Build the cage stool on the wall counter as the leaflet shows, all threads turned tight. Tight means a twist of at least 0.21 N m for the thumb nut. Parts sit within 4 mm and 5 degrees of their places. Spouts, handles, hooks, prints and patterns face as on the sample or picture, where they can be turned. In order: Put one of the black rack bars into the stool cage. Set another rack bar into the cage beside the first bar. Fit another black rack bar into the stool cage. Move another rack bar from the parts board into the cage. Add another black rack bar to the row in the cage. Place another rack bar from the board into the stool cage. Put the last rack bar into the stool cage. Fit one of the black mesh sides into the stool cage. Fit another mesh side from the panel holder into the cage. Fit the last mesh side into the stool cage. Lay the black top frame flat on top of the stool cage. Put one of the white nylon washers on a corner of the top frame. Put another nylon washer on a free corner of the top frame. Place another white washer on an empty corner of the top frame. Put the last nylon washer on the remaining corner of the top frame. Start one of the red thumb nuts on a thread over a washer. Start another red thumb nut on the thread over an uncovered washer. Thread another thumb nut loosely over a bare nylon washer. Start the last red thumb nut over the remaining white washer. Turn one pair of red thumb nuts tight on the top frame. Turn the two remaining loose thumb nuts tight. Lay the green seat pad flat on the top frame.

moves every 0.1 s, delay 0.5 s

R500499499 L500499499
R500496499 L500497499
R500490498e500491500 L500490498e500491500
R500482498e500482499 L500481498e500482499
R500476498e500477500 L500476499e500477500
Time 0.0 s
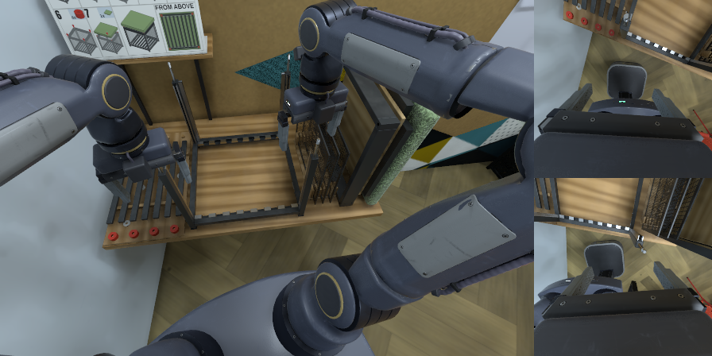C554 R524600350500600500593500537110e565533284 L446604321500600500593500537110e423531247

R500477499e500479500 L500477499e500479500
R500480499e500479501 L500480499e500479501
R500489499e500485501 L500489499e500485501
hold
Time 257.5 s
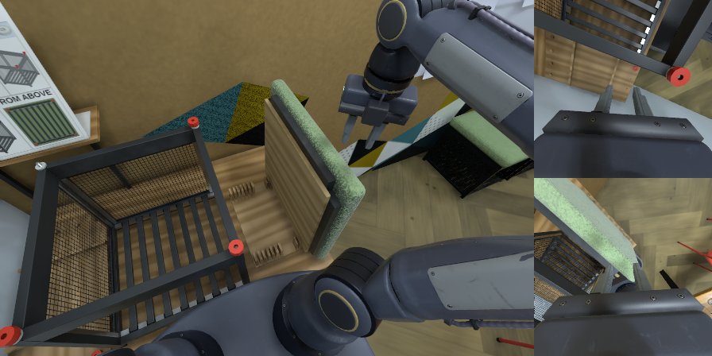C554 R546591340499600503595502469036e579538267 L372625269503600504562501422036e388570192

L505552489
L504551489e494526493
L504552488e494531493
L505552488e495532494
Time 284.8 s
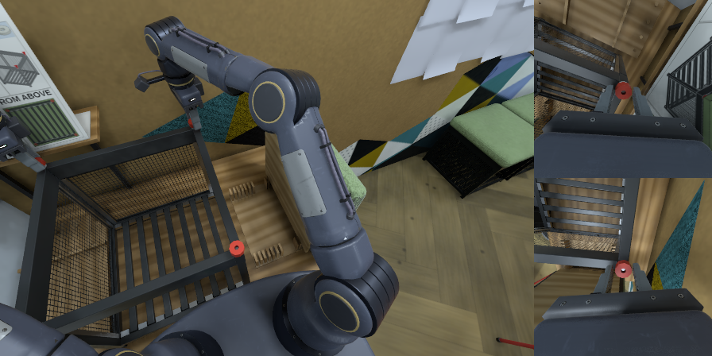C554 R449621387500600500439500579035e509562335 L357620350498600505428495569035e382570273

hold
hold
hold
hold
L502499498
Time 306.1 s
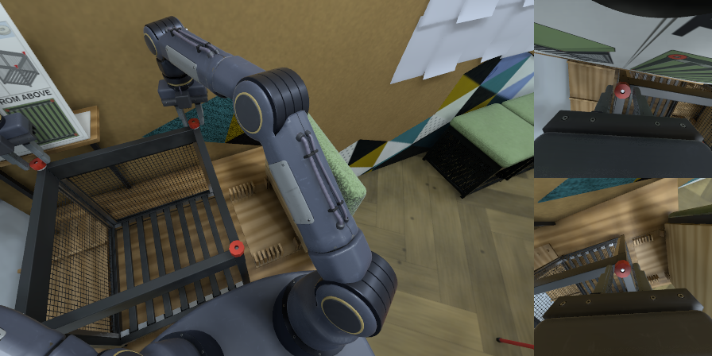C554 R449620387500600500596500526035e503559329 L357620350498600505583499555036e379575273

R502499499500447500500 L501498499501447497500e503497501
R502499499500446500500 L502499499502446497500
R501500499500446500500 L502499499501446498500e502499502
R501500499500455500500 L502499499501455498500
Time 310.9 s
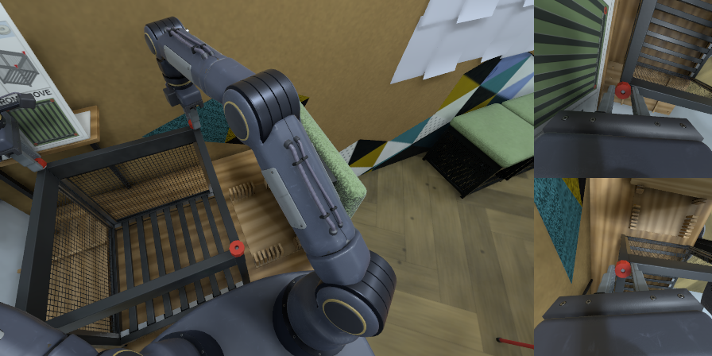C554 R449621387500600500558500419028e499559326 L357620350498600504553505415029e378578273

L502499499500513501500
L502499499500513501500
L502499499500512501500
L502499499500512500500
L502499499500512501500
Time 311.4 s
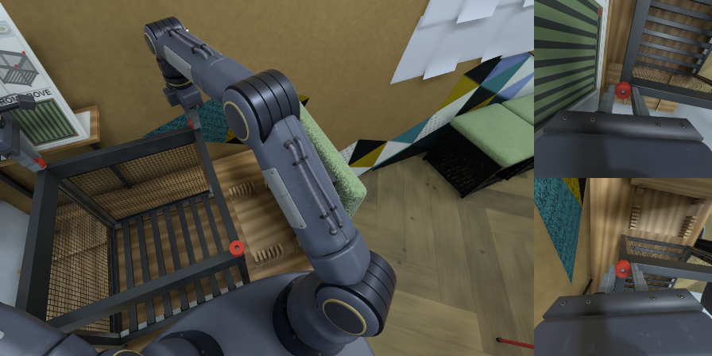C554 R449621387500600500558500419028e499559326 L357620350498600504545505411029e378578273

L502499499500510501500
L502499499500507500500
L502499499500505500500
L502499499500499500500
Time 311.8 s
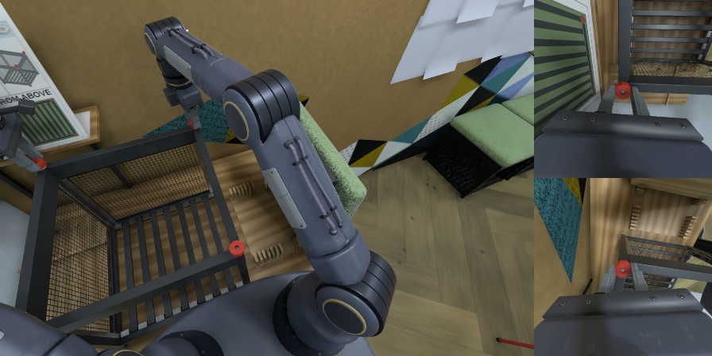C554 R449621387500600500558500419028e499559326 L357620350498600505529505404029e377578273

hold
hold
hold
hold
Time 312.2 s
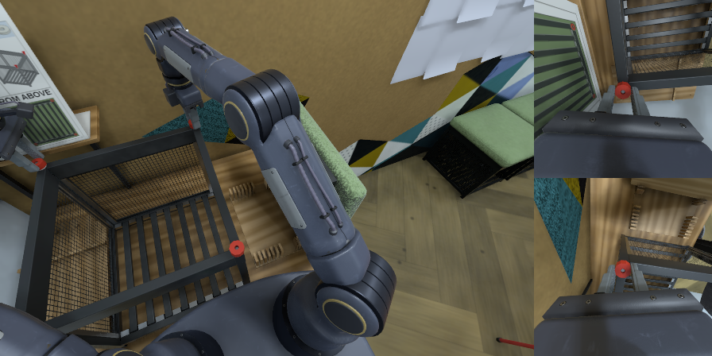C554 R449621387500600500559500419028e499559326 L357620350498600505517505402029e377578273

R502499499500504500500 L501499499500505501500
R502499499500506500500 L501499499500510501500
R502499499500506500500 L501499499500509501500
hold
hold
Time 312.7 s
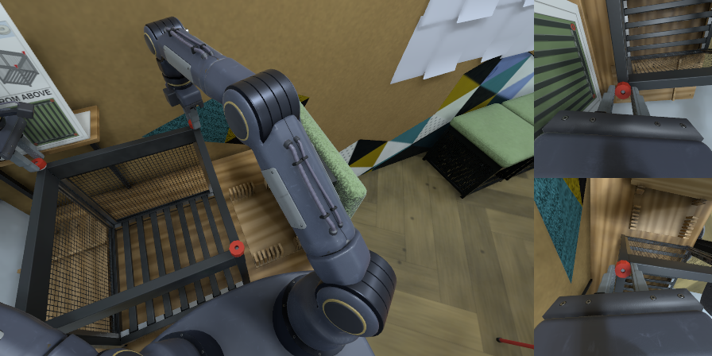C554 R449621387500600500559500419028e499559326 L357620350498600505518505402029e377578273

R502499499500501500510 L501499499500502500510
R502499499500501500508 L501499499500501500507
hold
hold
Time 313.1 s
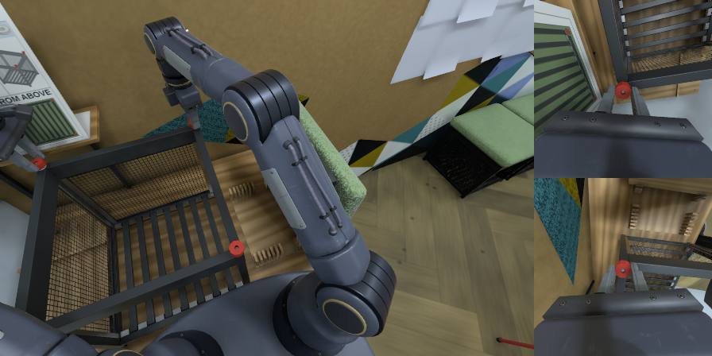C554 R449621387500600500555500416028e499559326 L357620350498600505510505401029e377578273

hold
hold
R501498499 L502497499
R502489497 L503487497
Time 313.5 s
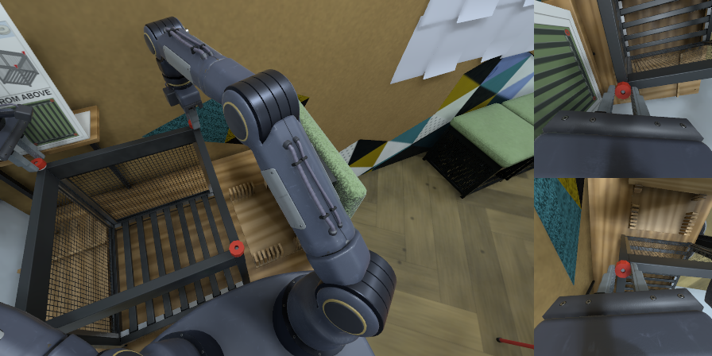C554 R449621387500600500554500416033e499559326 L357620350498600504509505401029e377578273

R503479493500499500500 L504478494500497500500
R510475481500493500500 L505478491500491500500
R517478468500487500500 L506485489500485500500
R521486458500484500500 L507490488500482499500
R523494454500483500500 L507493487500481499500e497496489
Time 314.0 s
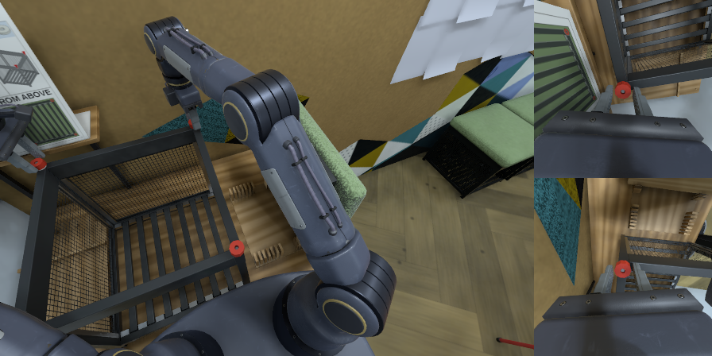C554 R449620387500600500554500416036e499559326 L357620350498600504509505400036e377578273

R525499452500482500500 L508495486500481499500e496497487
R525500452500482500500 L508497486500481499500
R525500452500482500500 L509498486500481499500
R524499453499482500500 L508499486500481499500
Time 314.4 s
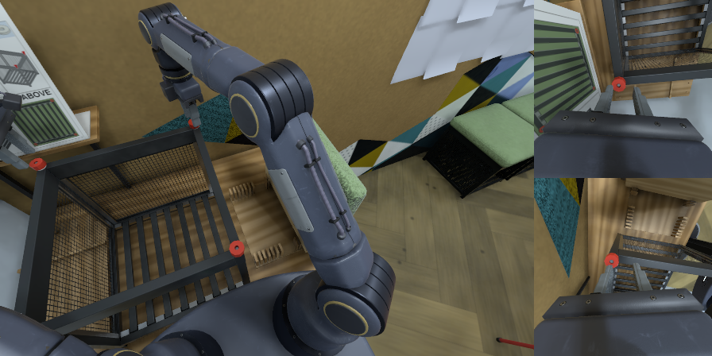C554 R452612379500600500562500421036e504550320 L358612347498600504521505402036e379573271

R525500452499482500500 L508499486500480499500
R524500454500483499500 L508499487500481499500
R524502454500483499500 L508499486500481499500
R522504458500485500500 L509499486500481499500e500494486
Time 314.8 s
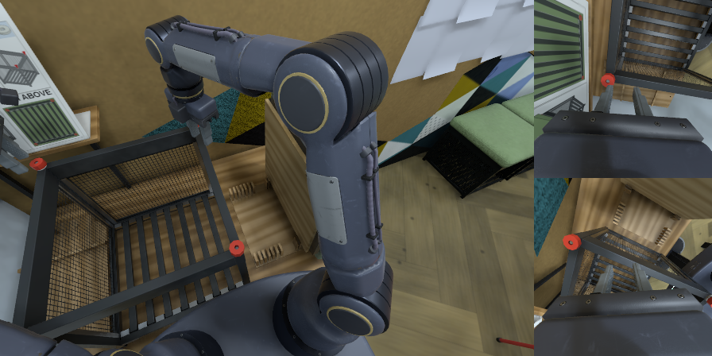C554 R462610360500600501580501440036e519537307 L361610342498600504548504412036e377571265

R518506467499490500500 L509499486500481499500e500494486
R511505479499492500500 L508499487500482500500e502493487
R506503489499478499500 L507499486500481500500
R503501495500460500500 L508499486500481499500
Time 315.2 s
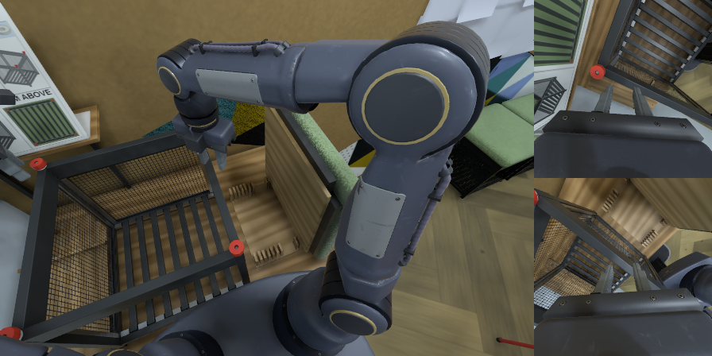C554 R471611340500600501593500463036e535531297 L363610336498600503571503429036e377567259

R502500499500450500500 L508499486500480499500
R501499500500447500500 L508499485500480499500
R501499500500448500500 L508499485500481499500
R501500499500448500500 L508499486500482499500
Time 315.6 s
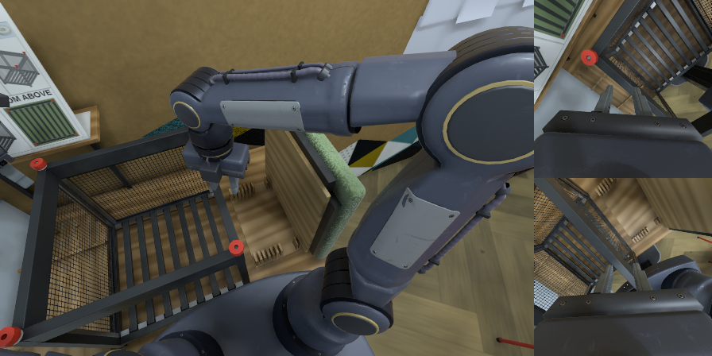C554 R478613326500600500598500480036e545530293 L366610331498600503587503452036e377564252

R501500499500448500500 L508499486499481499500e506492489
R501499499500452500500 L508499487500482500500e506493490
R501499500500469500500 L506499492500489500500e504495493
R502499499500488500500
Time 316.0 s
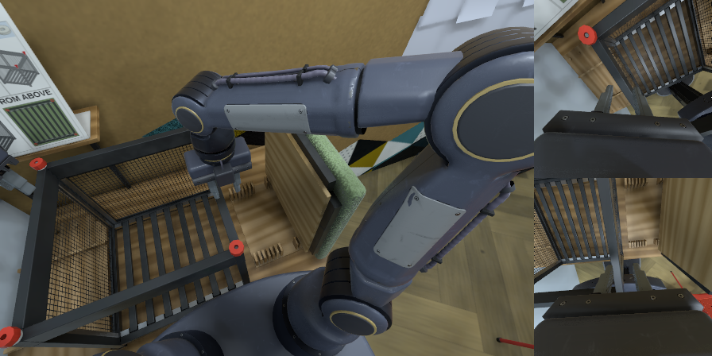C554 R479613325500600500589500545036e547530294 L369610325499600503598502479036e380559246

R501500500 L501499499
hold
R501500499500497500500 L501499498500499500500
R502499499500479500500 L504499494500492500500
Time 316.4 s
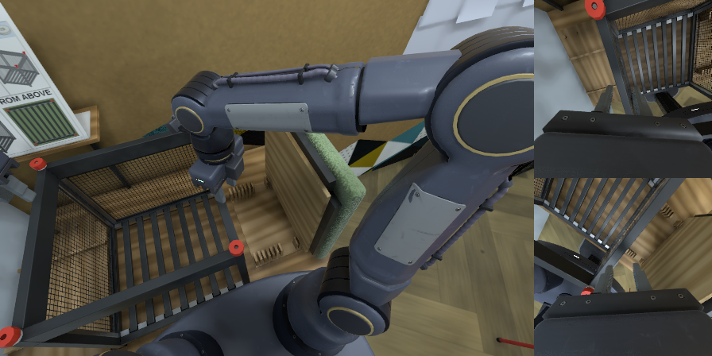C554 R479613325500600500535500594036e547531295 L372610319499600502600501506036e383555241

R502499499500460500500 L507499489500485500500
R501499499500450500500 L509499486500481499500
R501500499500448500500 L508499485500481499500
R501500500500448500500 L508499486500481500500
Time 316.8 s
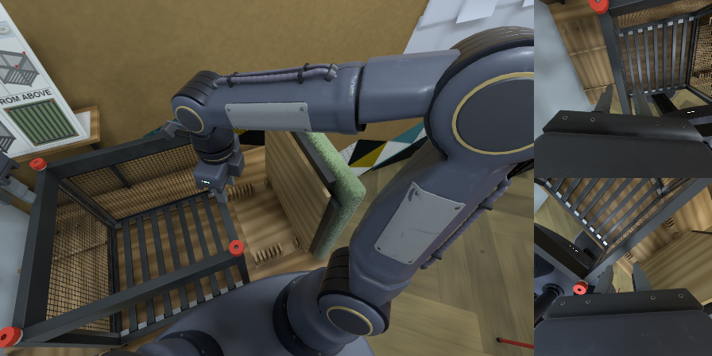C554 R479613325500600500525500597036e547531295 L372610319499600502600501509036e383554240

R501500500500449500500 L508499486500481500500
R501499499500449501500 L508499486500481499500e512491491
R501499499500448501500 L508500486500481499500
R502500499500449500500 L508500486499481500500
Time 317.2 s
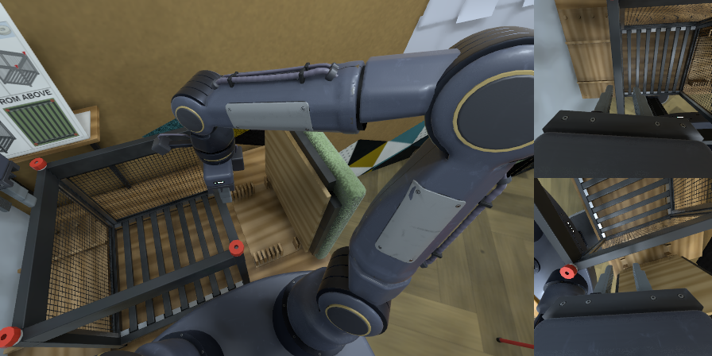C554 R479613325500600500476500597036e548531297 L374610315499600502596500528036e387551236

R502500499500449500500 L508500486499481500500
R501500499500448500500 L508500486500481499500
R501499499500448500500 L508500486500482499500
R501499499500448500500 L508501486500482500500
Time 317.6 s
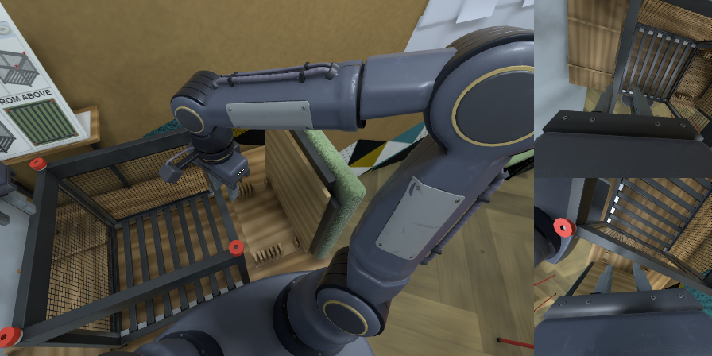C554 R478613325500600500415500553036e548532298 L377610309499600502584500554036e393546232

R501499500500451501500 L508503485500482500500
R501500500500469501500 L509504484500487500500
L509504484500489500500
L506503489500477500500
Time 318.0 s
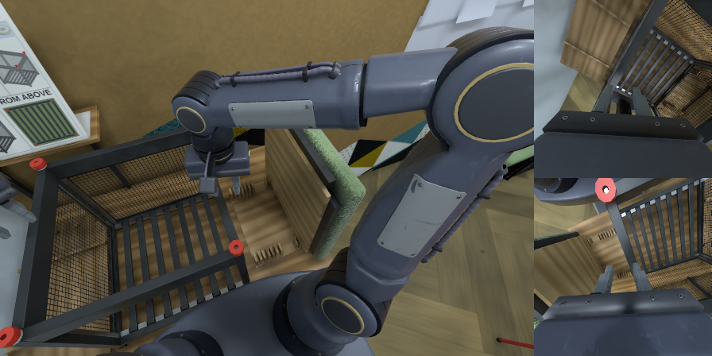C554 R479613325500600500402500480036e549532300 L380611303500600501565500576036e401540228

L502501496500461500500
L501500499500453499500
L501499499500452499500
L501499499500452500500
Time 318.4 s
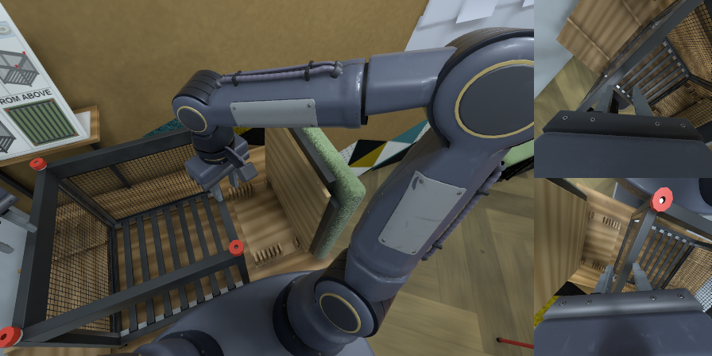C554 R479613325500600500433500425036e550533301 L383612297500600501545500589036e412535226

L501499499500451500500
L501499499500451500500
L501499499500450500500
L501499499500451500500
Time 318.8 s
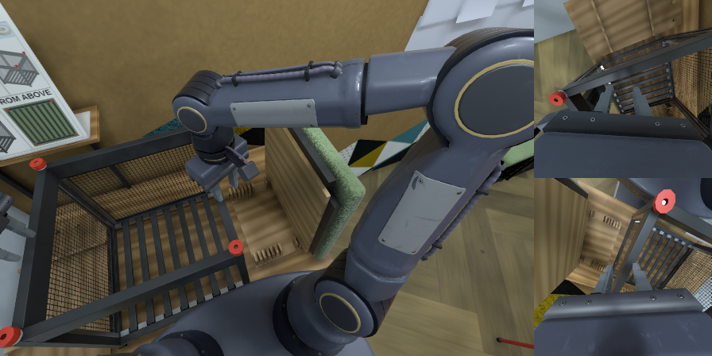C554 R478613325500600500434500425036e550533301 L384613295500600500497500600036e417533226

L501499499500455500500
L501499499500470500500
hold
hold
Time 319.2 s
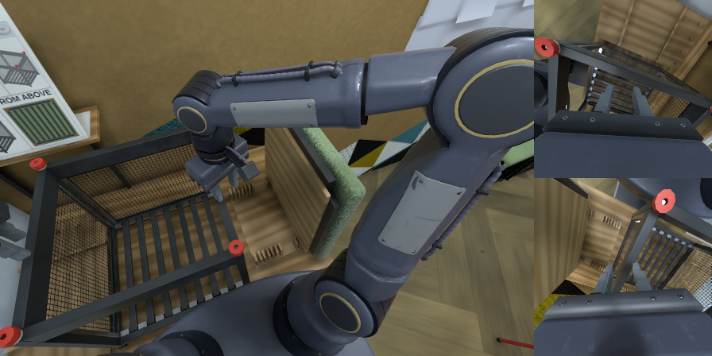C554 R478613325500600500434500425036e550533301 L384613295500600500432500573036e416533226

hold
B496500501
B484500505
B468499510
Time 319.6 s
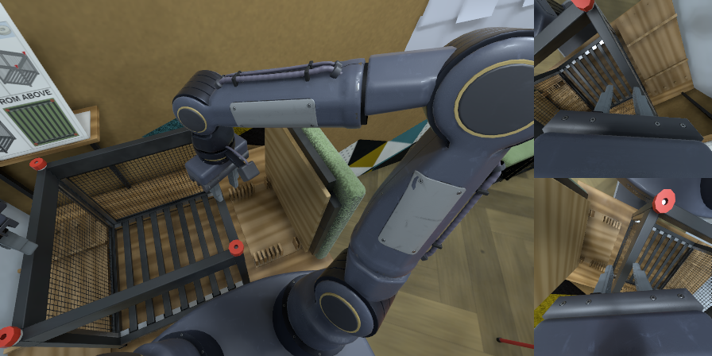C554 R478613325500600500434500425036e550533301 L384613295500600500402500521036e416533227

R502498495501499500500 B455499514
B448499516
R501499499 B450499515
B457499513
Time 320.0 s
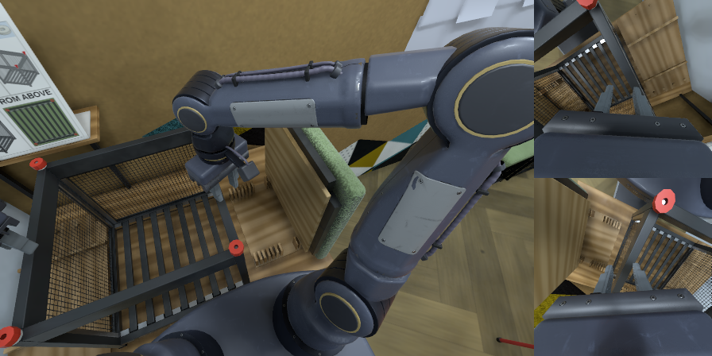C554 R479613325500600500434500425036e550533301 L384613295500600500402500520036e417533226

B473499508
L500501504500500500500
hold
hold
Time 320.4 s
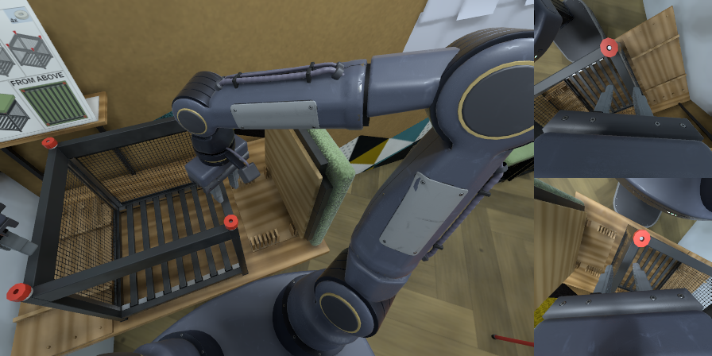C554 R479613324500600500435500424036e550533301 L384613294500600500402500520036e417533227

hold
hold
hold
hold
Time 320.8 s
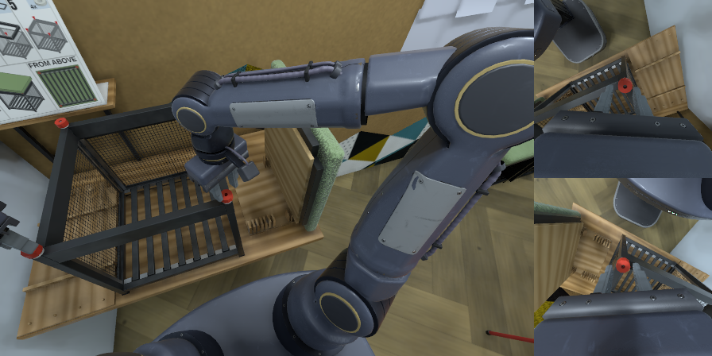C554 R478613325500600501435500424036e549533303 L384613295500600501402500520036e416533228

hold
hold
hold
R500507498 L500506497
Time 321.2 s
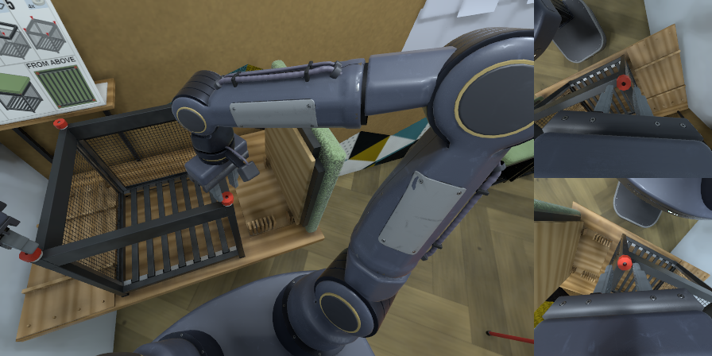C554 R479613325500600500435500424036e550533301 L384613295500600500402500520036e417533226

R499514497 L499514495
R499516498 L499517495
R500514499 L499515498
R501509499 L500509499
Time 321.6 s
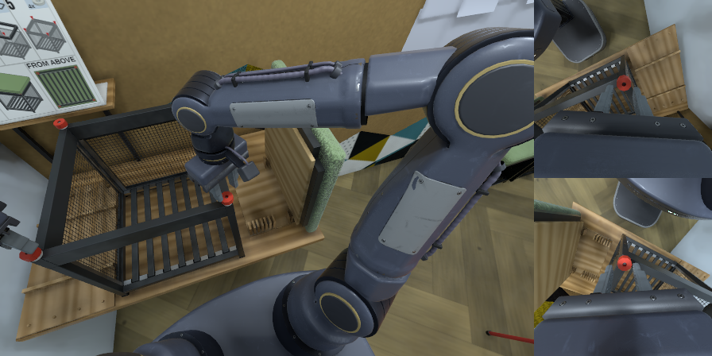C554 R478613325500600500435500424036e550533301 L384613295500600500402500520036e416533226

hold
L502499499
hold
R501499499500500500488 L501499499500500500488
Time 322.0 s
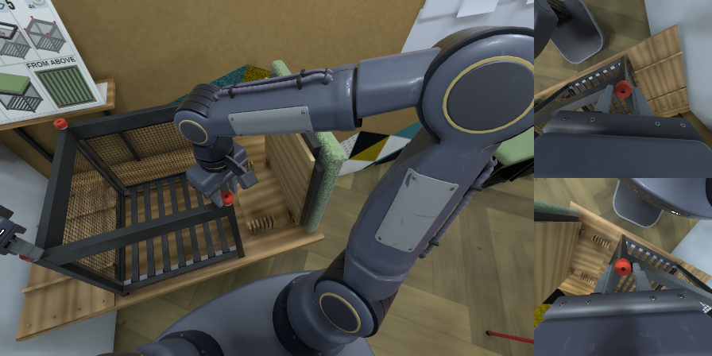C554 R478619324500600500435500424036e549533303 L384619294500600500402500520036e415534227

hold
hold
hold
hold
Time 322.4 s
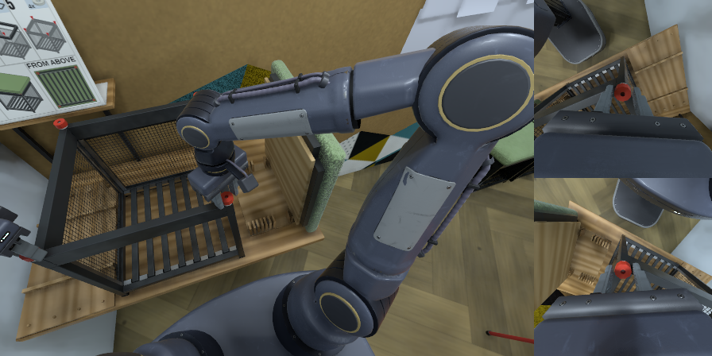C554 R478620324500600500435500424036e548533304 L384621294500600500402500520036e414534227

hold
R501500500500504500500 L501499500500504500500
R501500500500523500500 L501499500500522500500
R501500500500543500500 L501499500500542500500
R501500500500554500500 L501499500500552500500
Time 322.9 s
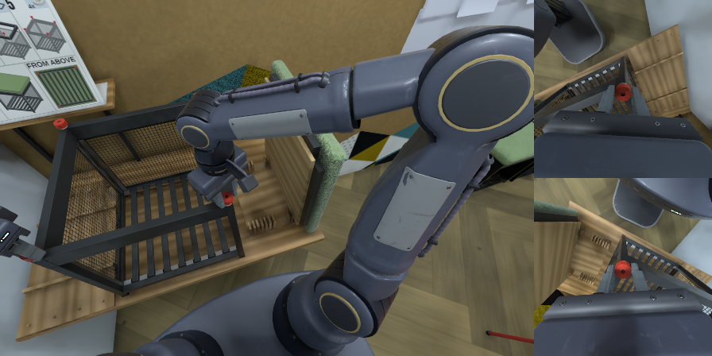C554 R478620324500600500435500424029e548533304 L384621294500600500402500520029e414534227

R501500499500556500500 L501499500500554500500
R501500499501555500500 L501499499500553500500
R501500499501557500500 L501499499501555500500
R501500499500556500500 L501499499500554500500
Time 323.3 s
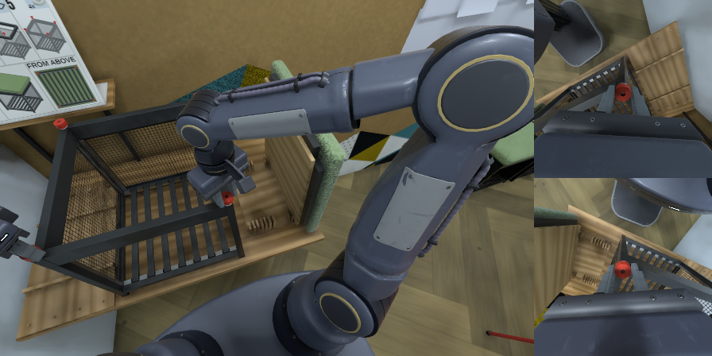C554 R478620325500600500425500434029e548533304 L384621294500600500405500533029e414534227

R501499499500555501500 L501499499500554500500
R501499500500556500500 L501499499501553500500
R501499500500556500500 L501499499500553501500
R501499500501555500500 L501499499500553500500e497502498
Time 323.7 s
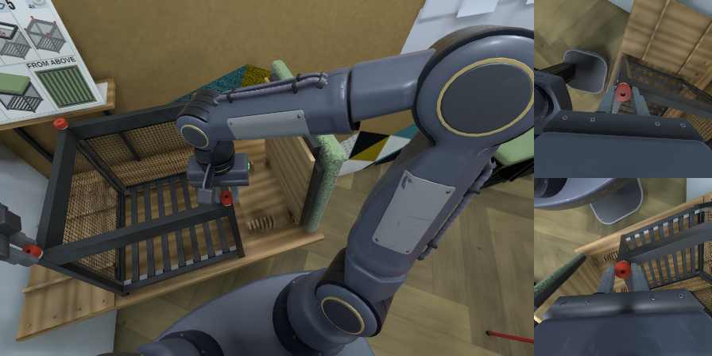C554 R478620324500600500400500507029e547532301 L384621294500600500455500589029e414534227

R500499500501556500500 L501499499500554500500
R500499500500555501500 L501499499500553500500
R500499500501556501500 L501499499500554500500
R500499500501556500500 L501499499500555500500
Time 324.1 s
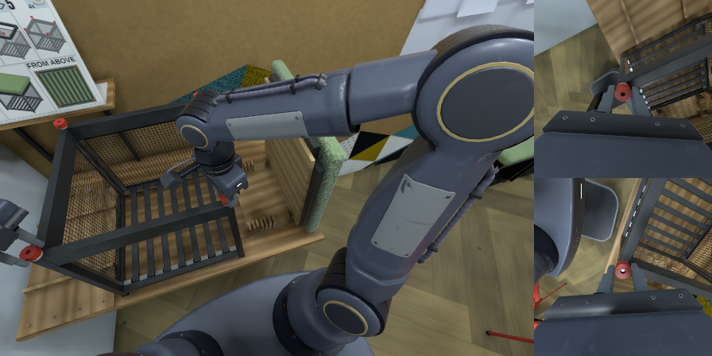C554 R478620324500600500438500579029e546532299 L384621294500600500533500594029e414534227

R500499500500556500500 L501499499500555500500
R501499500501556500500 L501499499500553500500e498501498
R501499500501555500500 L501499499500553500500
R501499500501556500500 L501499499500554500500
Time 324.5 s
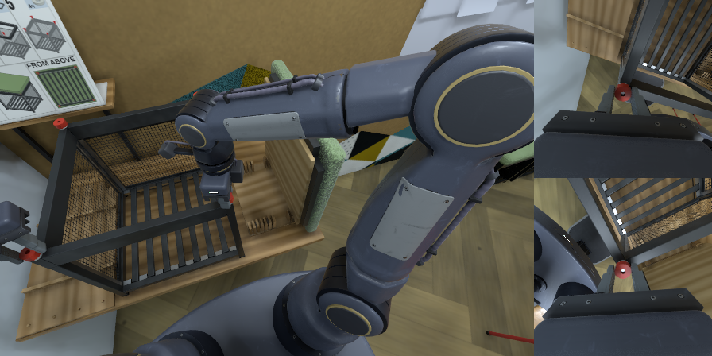C554 R478620324500600500515500599029e545531298 L384620294500600500590500544029e413535226

R501499500501555500500e495497492 L500499499500553500500e497501498
R501499500500556500500 L500499499500554500500
R501499500500556500500 L500498499500554500500e497502497
R501499500501556500500 L500498499500553501500
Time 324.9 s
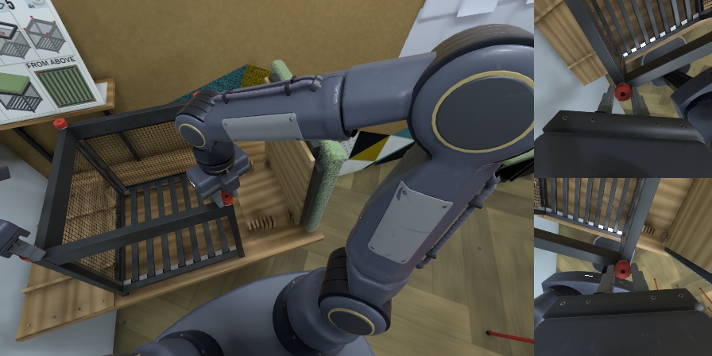C554 R478620324500600500583500556029e544530296 L384621294500600500594500466029e412535226

R501499500501556500500 L500498499501554501500e495502496
R501499500500555500500 L500498499500553500500
R501499500500556500500 L500498499500554500500
R501499500501555500500 L500498499500553500500
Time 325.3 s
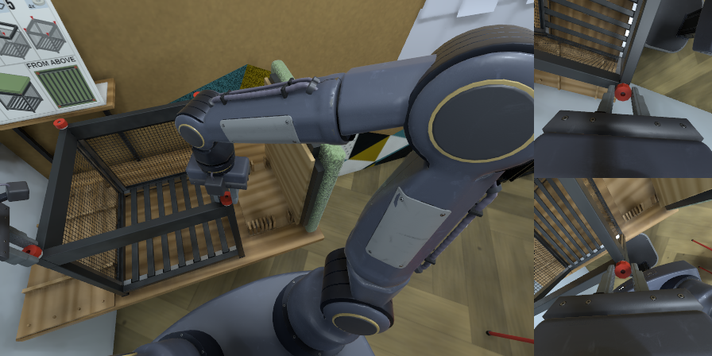C554 R478621324500600500597500477029e542530293 L384621294500600500542500409029e411536226

R501499500501551500500 L500498500500550500500e485511491
R501499500500533500500 L500498500501532500500e487510492
R501499500500512500500
hold
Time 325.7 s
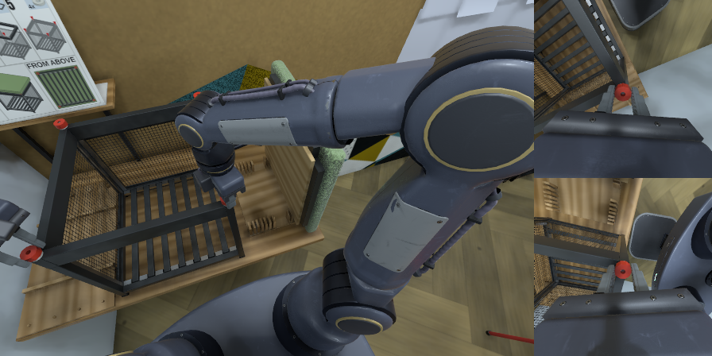C554 R478621324500600500549500413029e540529291 L384621294500600500464500407029e408537224

L500498500500500501500
hold
hold
R501499500501500500510 L500498500500499500510
